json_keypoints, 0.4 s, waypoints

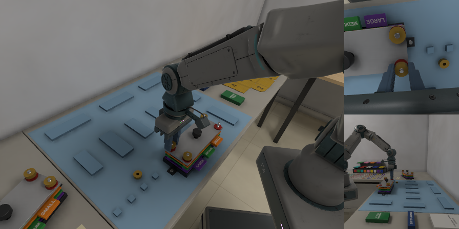R 477 -59 86, 0 0 -100, 58 81 0, 23. Base. Camera 483 361 543, 0 -77 -63, -99 -8 9
{"arm": {"points": [476.0, -59.0, 206.1, 464.0, -76.7, 86.1, 489.1, -41.6, 86.1]}, "base": [0.0, 0.0, 0.000]}

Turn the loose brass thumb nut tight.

{"arm": {"points": [475.4, -58.9, 206.7, 485.2, -84.5, 86.8, 466.7, -33.7, 86.7]}, "base": [-1.1, 0.0, 0.001]}
